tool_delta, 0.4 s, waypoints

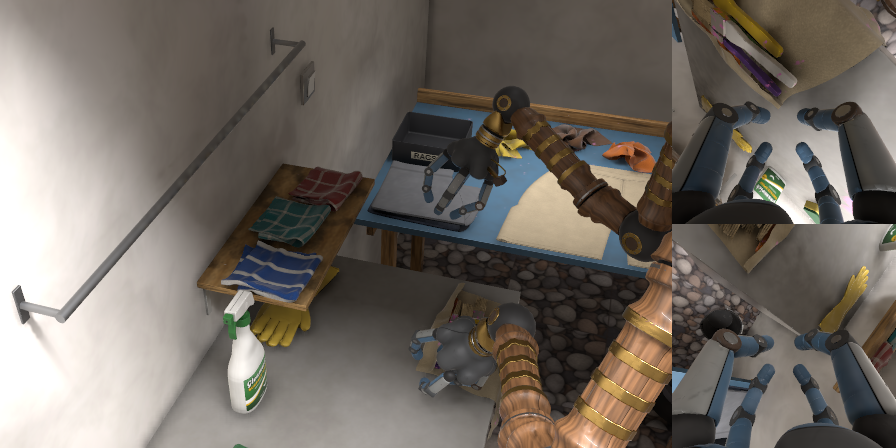R 239 1126 1615, -50 86 -14, -81 -40 44, 48, tips 0 -33 179, 34 0 179, 0 34 179, -34 0 179. L 185 1229 1191, -38 81 45, 78 54 -31, 59, tips 0 39 179, 40 0 179, 0 -40 179, -40 0 179. Base. Camera 2206, -1 59 81, 100 1 0

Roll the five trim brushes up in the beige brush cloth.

R492470524505494483501t500500500i501500500m500500500r500500500 L500500500500500500499t500500500i500500500m500500499r500500499
